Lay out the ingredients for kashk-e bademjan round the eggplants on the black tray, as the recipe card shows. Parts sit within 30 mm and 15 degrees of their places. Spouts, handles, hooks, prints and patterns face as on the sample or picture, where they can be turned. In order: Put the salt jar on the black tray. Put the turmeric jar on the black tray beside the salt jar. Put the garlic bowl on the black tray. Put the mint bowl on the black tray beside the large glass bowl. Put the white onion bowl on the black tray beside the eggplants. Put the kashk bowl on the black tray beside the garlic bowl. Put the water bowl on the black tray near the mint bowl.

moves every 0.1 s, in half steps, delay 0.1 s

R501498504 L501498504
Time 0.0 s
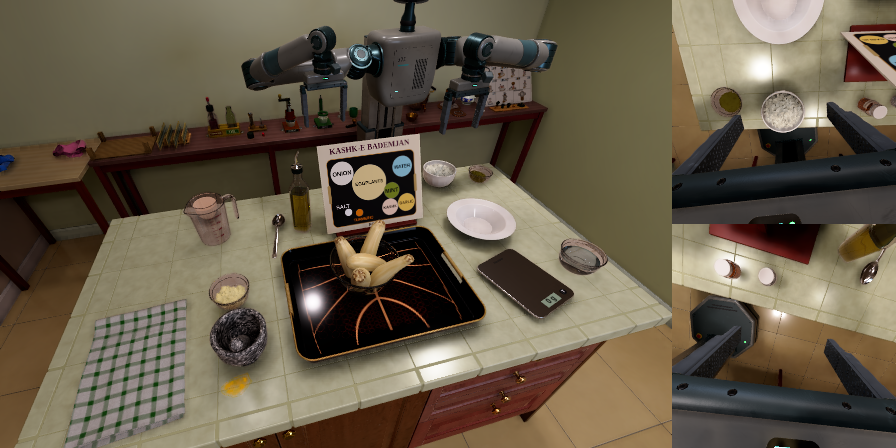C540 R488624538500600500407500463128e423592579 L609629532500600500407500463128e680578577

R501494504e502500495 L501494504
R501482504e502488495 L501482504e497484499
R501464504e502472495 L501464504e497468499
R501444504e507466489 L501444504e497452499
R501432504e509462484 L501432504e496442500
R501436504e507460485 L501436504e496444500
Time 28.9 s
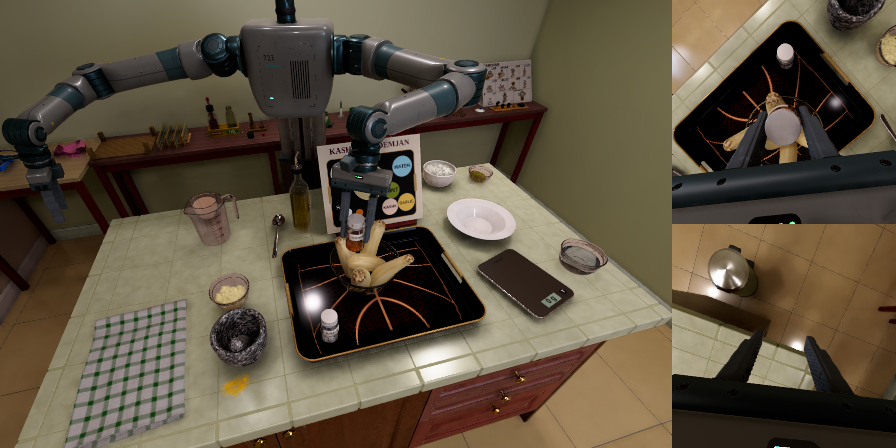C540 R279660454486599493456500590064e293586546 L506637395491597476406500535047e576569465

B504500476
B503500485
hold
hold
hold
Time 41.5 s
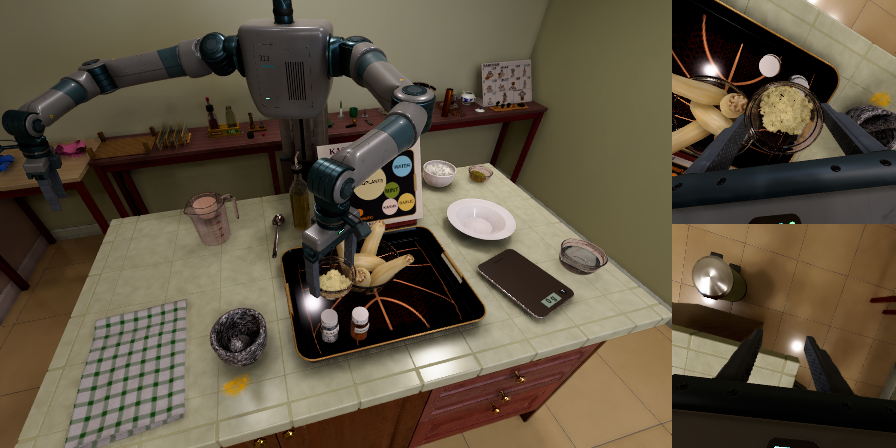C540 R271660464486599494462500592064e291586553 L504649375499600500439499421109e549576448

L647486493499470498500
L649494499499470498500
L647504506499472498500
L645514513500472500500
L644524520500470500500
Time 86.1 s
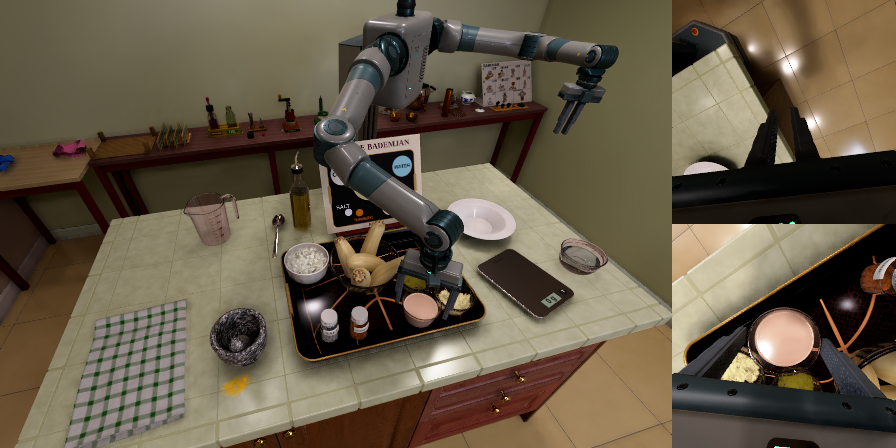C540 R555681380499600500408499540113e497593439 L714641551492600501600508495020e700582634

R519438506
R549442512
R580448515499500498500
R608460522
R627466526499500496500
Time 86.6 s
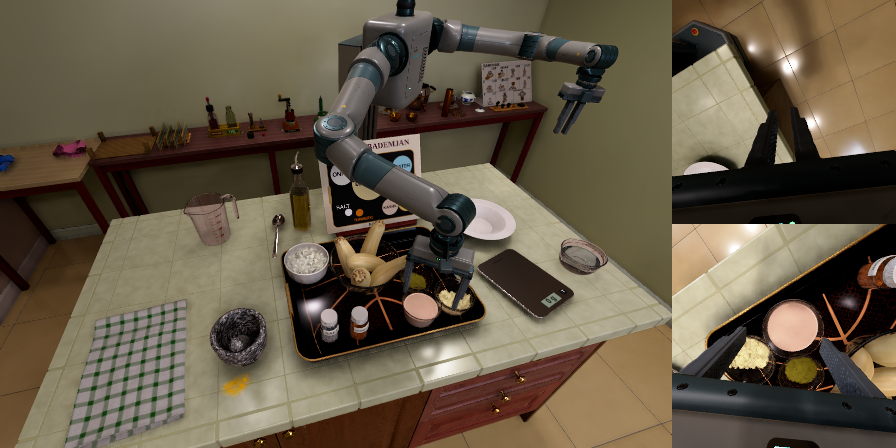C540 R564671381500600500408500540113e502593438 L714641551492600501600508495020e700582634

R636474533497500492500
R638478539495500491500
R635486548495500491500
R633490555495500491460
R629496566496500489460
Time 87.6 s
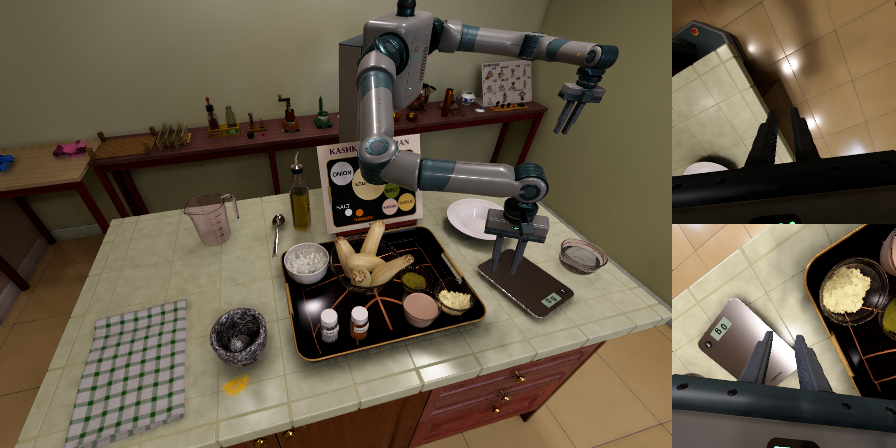C540 R616668402511599495409512540032e530606437 L714641551492600501600508495020e700582634

R624502578497500491500
R626502575495500491500
R626500575494500489500
R626500575494500489500
R625498573496500489500
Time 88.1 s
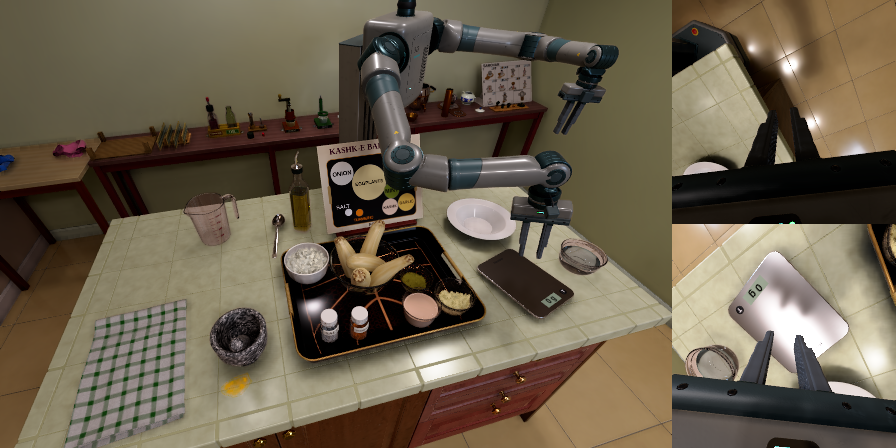C540 R642669418517598492410519539032e548612440 L714641551492600501600508495020e700582634

R623498574
R615500571498500494500
R605500566
R581500553e583512535
R559498540
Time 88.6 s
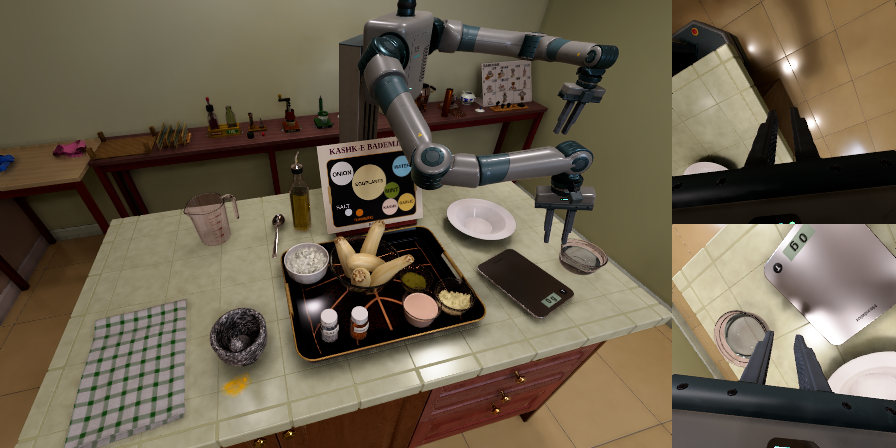C540 R665669431522597491411523539032e568615447 L714641551492600501600508495020e700582634

R532498524
hold
hold
hold
R498498501
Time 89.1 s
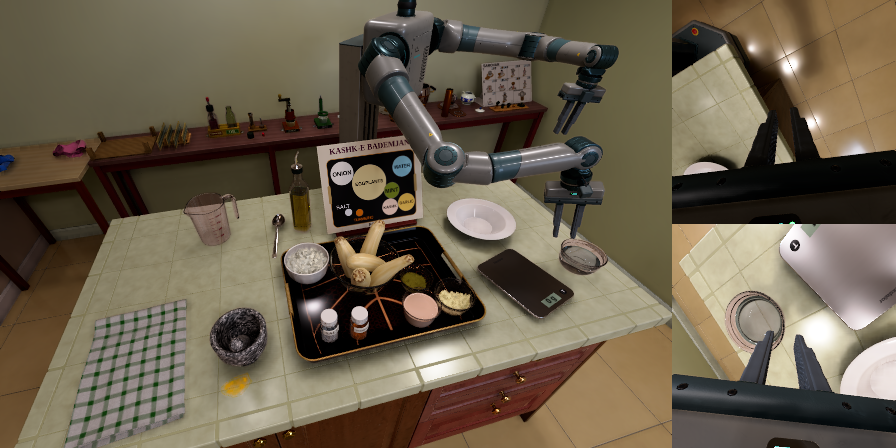C540 R671669435522597490411524539032e572615449 L714641551492600501600508495020e700582634

hold
hold
hold
R496498501
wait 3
R503514501
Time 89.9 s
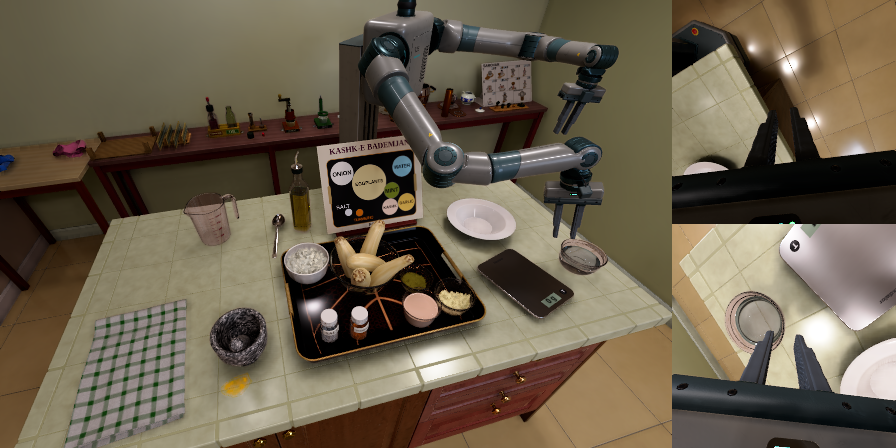C540 R671669435522597490411524539032e571615449 L714641551492600501600508495020e700582634

R508534499499498498500
R514556497
R516568496
R515566494
R512554498
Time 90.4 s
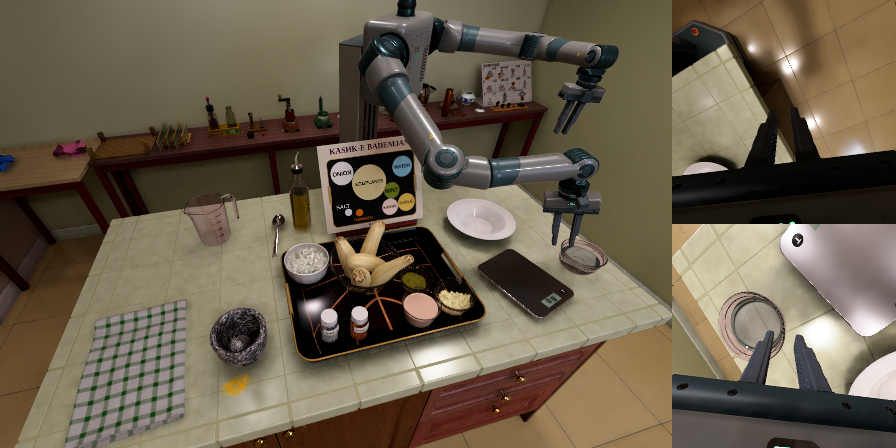C540 R674680434523597491411524538032e573619452 L714641551492600501600508495020e700582634

R508534497
hold
hold
R499498503500500500468
hold
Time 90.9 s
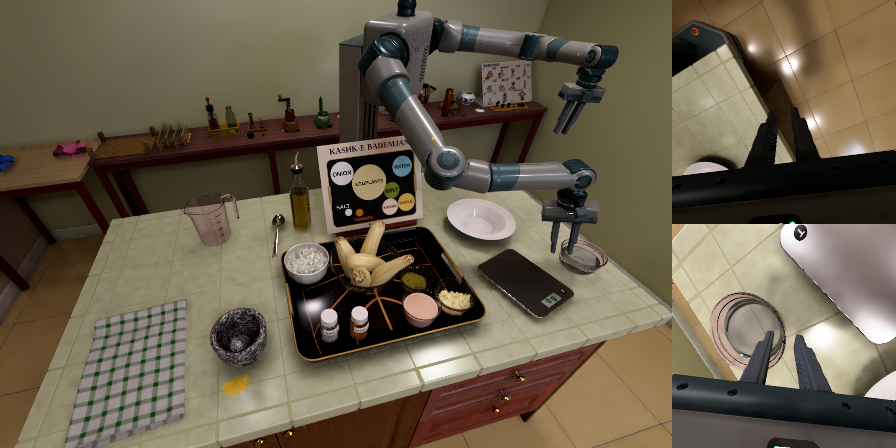C540 R675684434523597490411525538020e575620453 L714641551492600501600508495020e700582634

hold
hold
hold
hold
hold
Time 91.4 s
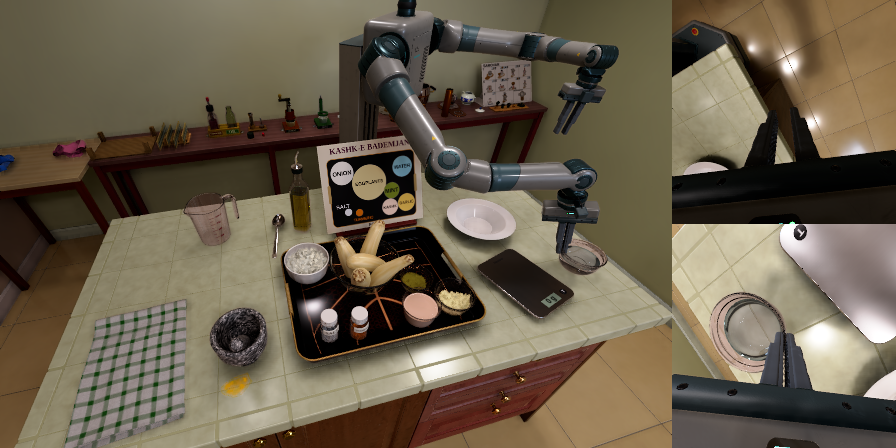C540 R675684434522597491411524538004e575620453 L714641551492600501600508495020e700582634

hold
R499496503
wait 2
R499482503
R495466504
R478454504
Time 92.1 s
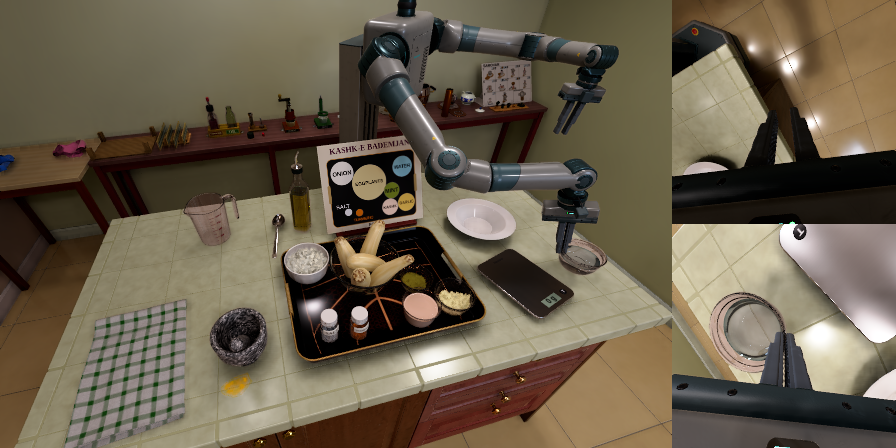C540 R675683434522597491411523538004e575620453 L714641551492600501600508495020e700582634

R456450508
R422452509 L497498503
R396456513499502498500e405502467
R373460515500504500500e385504466
R361464517500506500500
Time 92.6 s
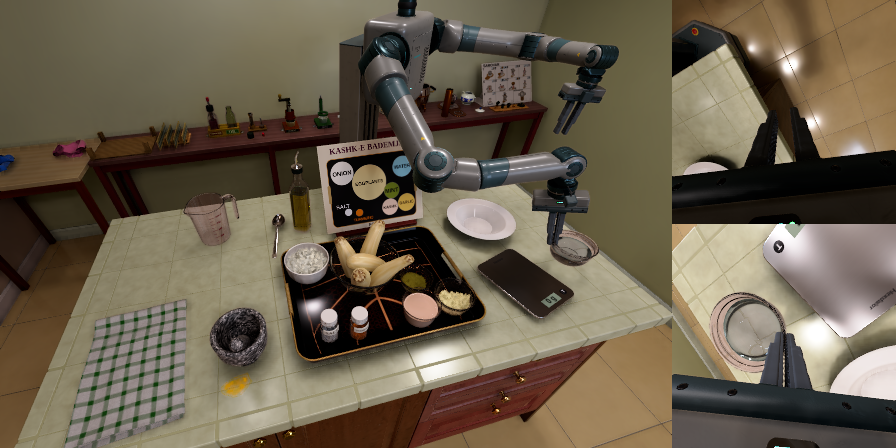C540 R660675436522597490411524539004e560619446 L714641551492600501600508495020e700582634

R355468517500508500500
R352472516500510500500
R351472517500512500500
R351474518500512500500
R351476518499512498500
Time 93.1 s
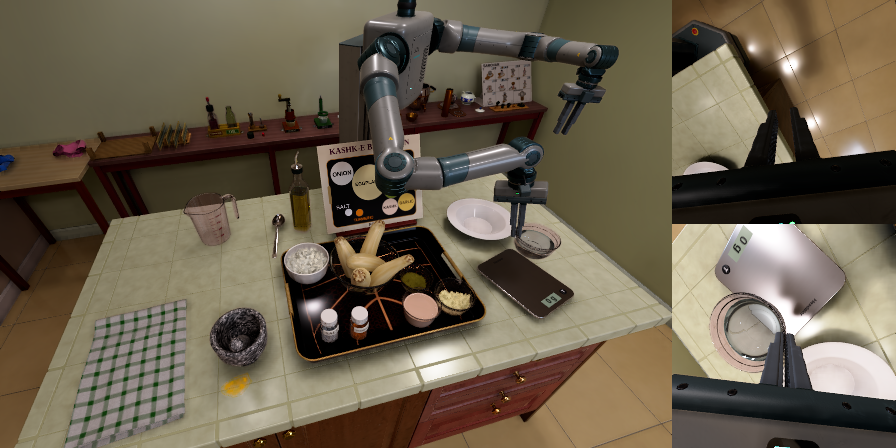C540 R631670438521597489414524545004e532615440 L714641551492600501600508495020e700582634

R351478518500512500500
R351482518500512500500
R352488520500512500500
R351492523500512500500
R351492525500512500500
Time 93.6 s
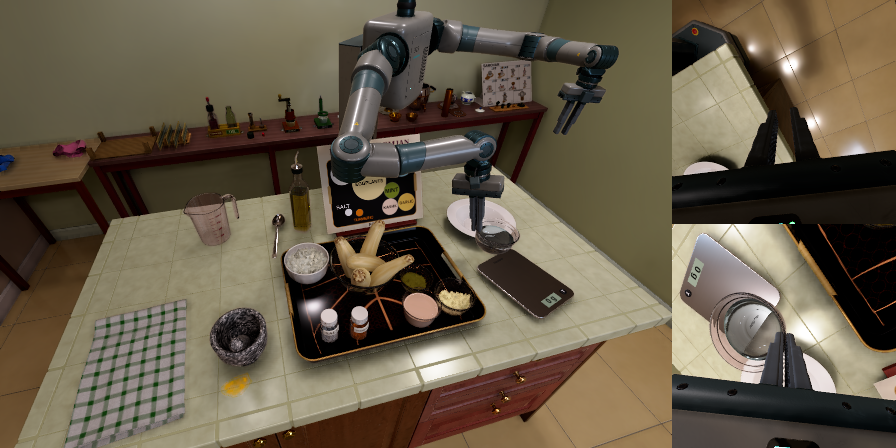C540 R601667441521597487418524552004e502600440 L714641551492600501600508495020e700582634

R351490525500512500500
R352490527500512500500
R352490527500512500500
R355492528500510500500
R367492526500508500500
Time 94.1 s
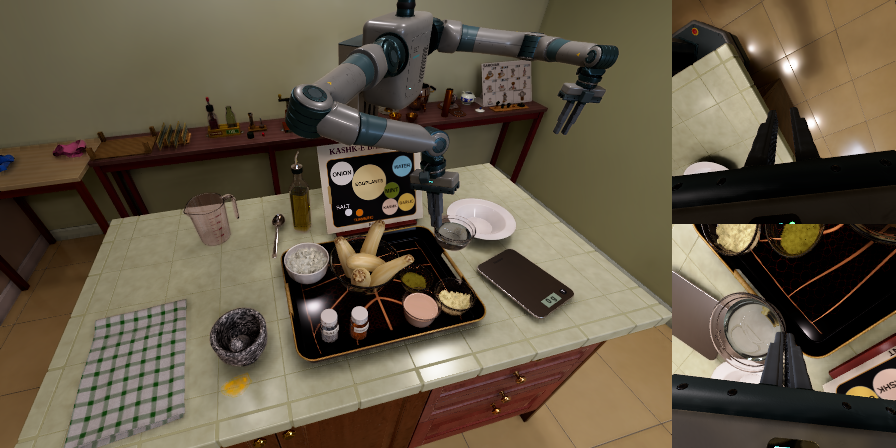C540 R571667445520597486422525558004e481567445 L714641551492600501600508495020e700582634

R382494526500506500500
R410496520
R435496515
R461496510
hold
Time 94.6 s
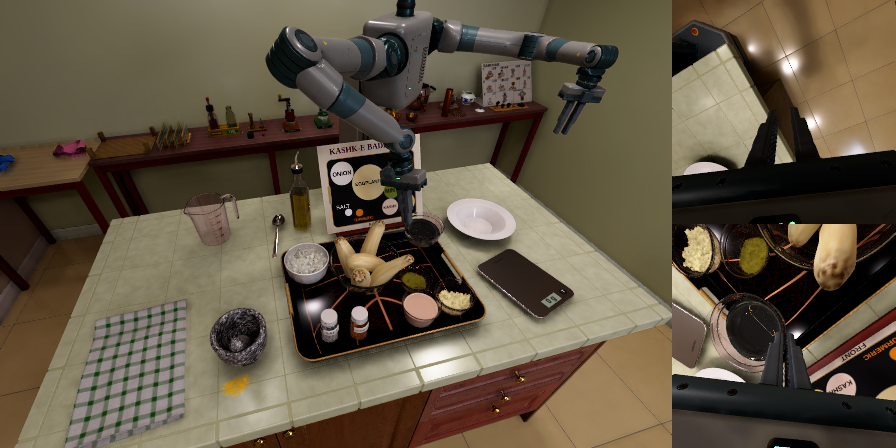C540 R554667449519597486424524560004e476547451 L714641551492600501600508495020e700582634

hold
R499494503497500499500
hold
hold
hold
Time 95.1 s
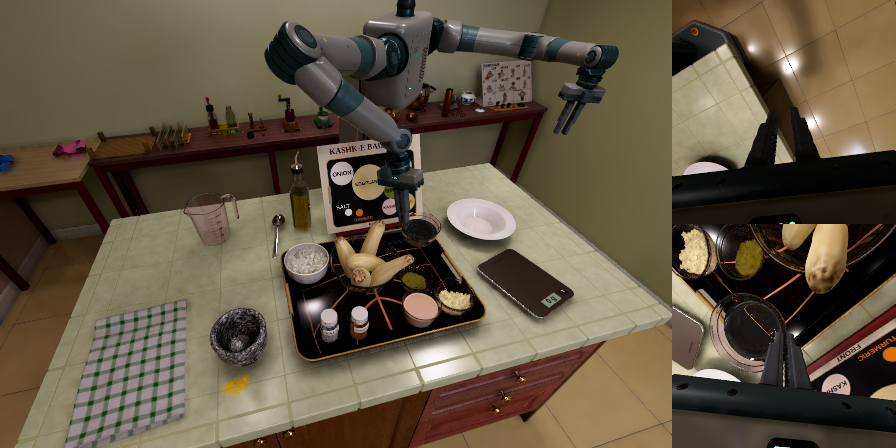C540 R553667449519597485424524560004e476546451 L714641551492600501600508495020e700582634

R500510504
R500526504497500497500
R500548504
R501560502
R501562504
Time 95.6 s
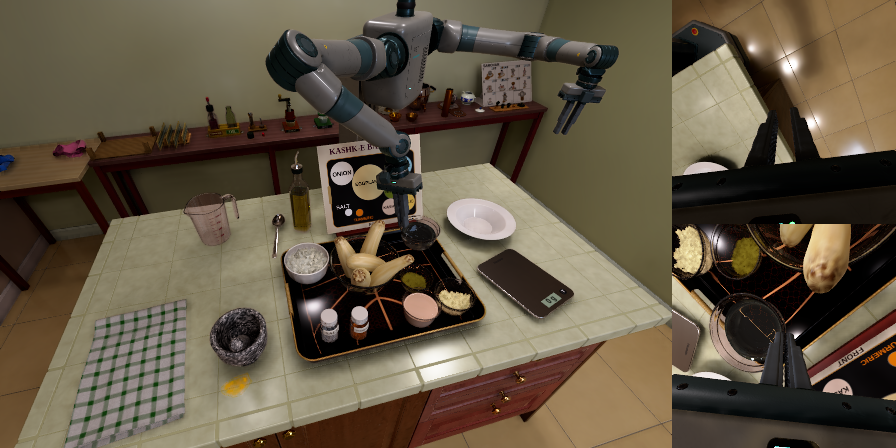C540 R553674449520597484424525560004e476552449 L714641551492600501600508495020e700582634

R501556502
R499542503
R499532503500500500516
R500518504
hold
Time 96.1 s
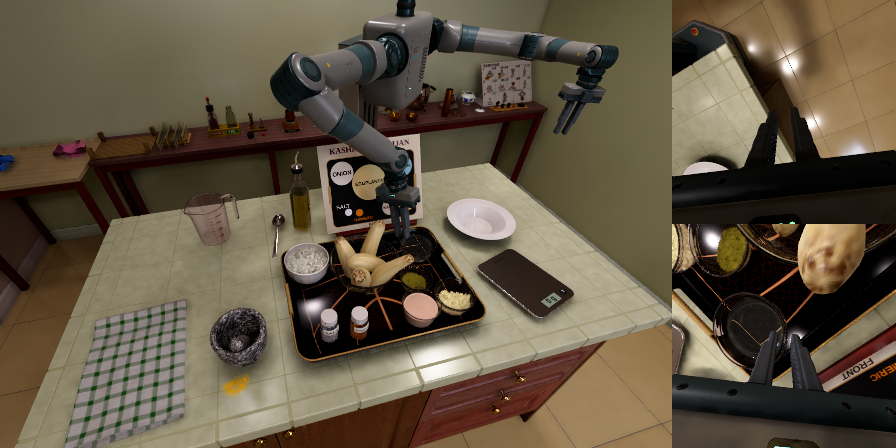C540 R553683449519597485424525560020e478561447 L714641551492600501600508495020e700582634

hold
hold
hold
R499498503
hold
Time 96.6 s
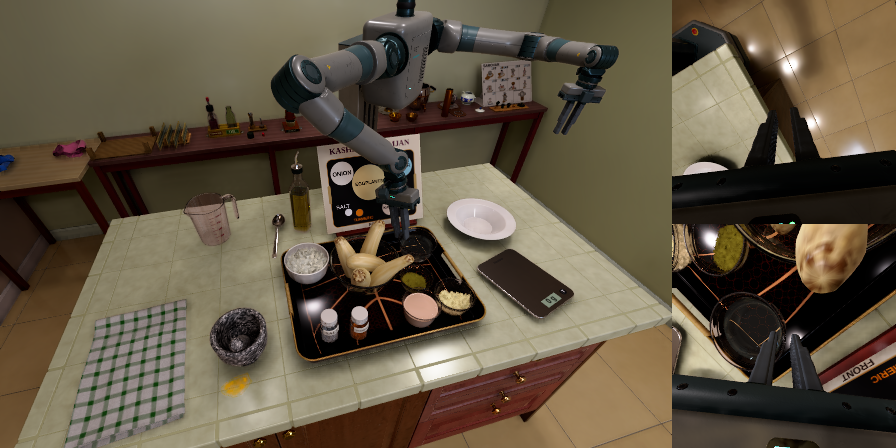C540 R553684449520597485424525560020e478561447 L714641551492600501600508495020e700582634

hold
R496482506
R494464507
R493438509
R497418510500500500540
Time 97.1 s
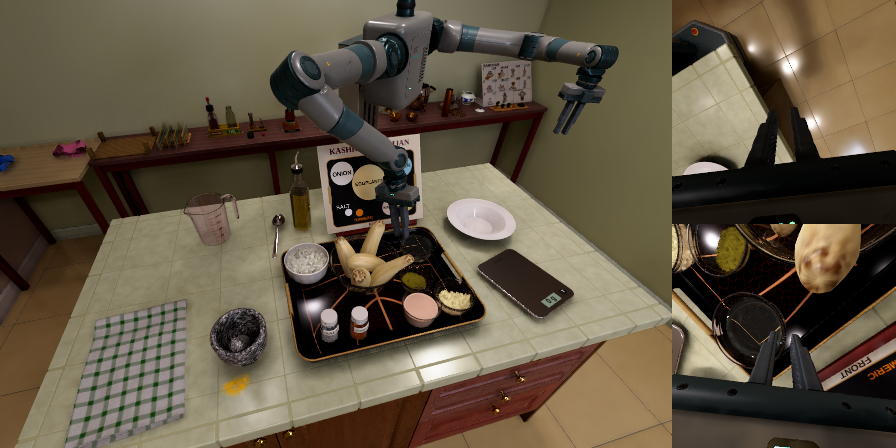C540 R553679449520597485424525560020e477557448 L714641551492600501600508495020e700582634

R510398505500500500540
R526386497500500500540
R540382492500500500534
R547384489
R548390491
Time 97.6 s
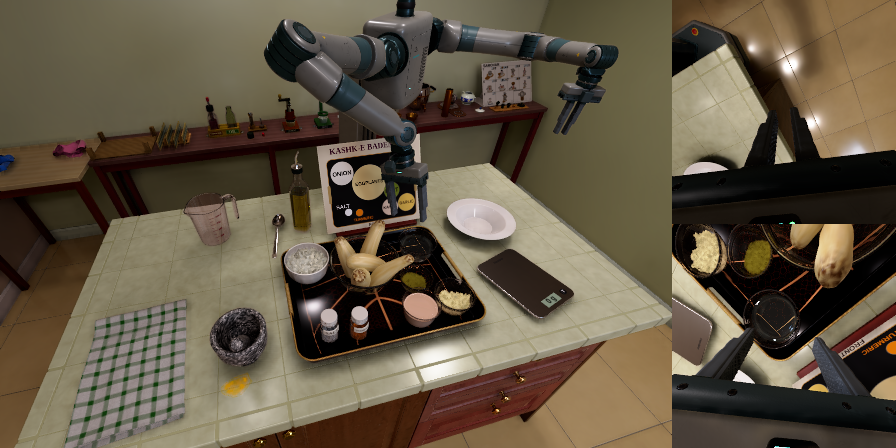C540 R558658448519597484424525560090e475543452 L714641551492600501600508495020e700582634

R547398494
R538416499
R529438502
R516462503
hold
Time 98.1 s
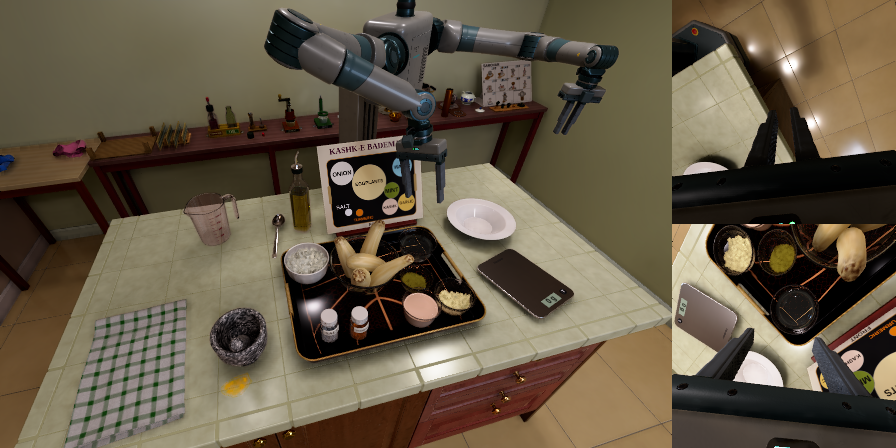C540 R565642447519597485424525560090e475539454 L714641551492600501600508495020e700582634

hold
hold
hold
hold
hold
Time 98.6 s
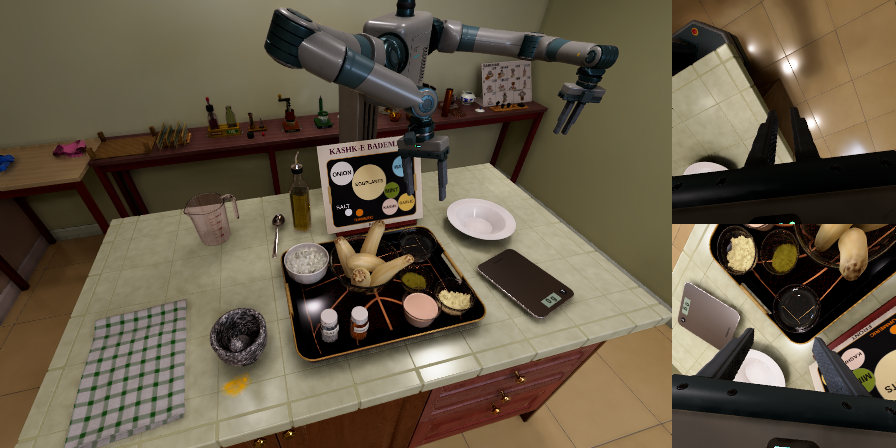C540 R565641447519597485424525560090e475539454 L714641551492600501600508495020e700582634

hold
hold
hold
hold
hold
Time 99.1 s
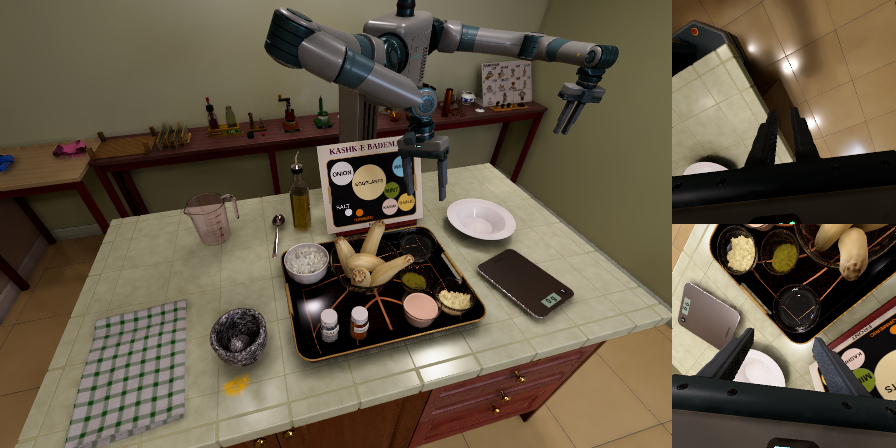C540 R565641447520597485424525560090e475539454 L714641551492600501600508495020e700582634

hold
hold
hold
hold
hold
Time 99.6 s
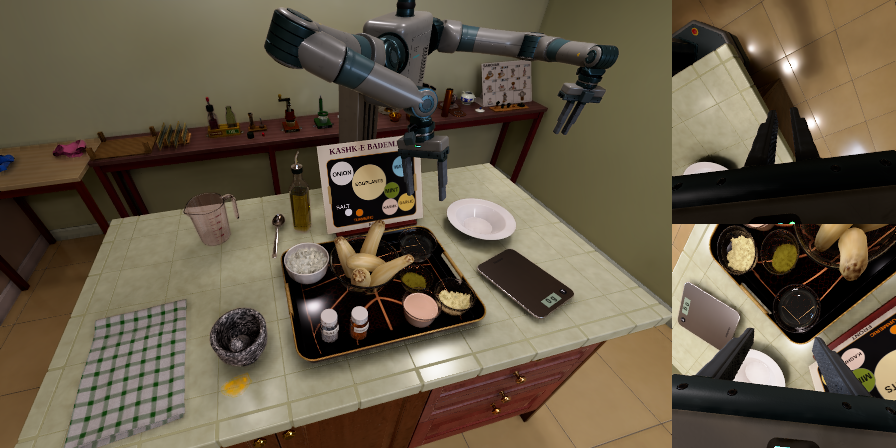C540 R565641447519597485424525560090e475539454 L714641551492600501600508495020e700582634

done
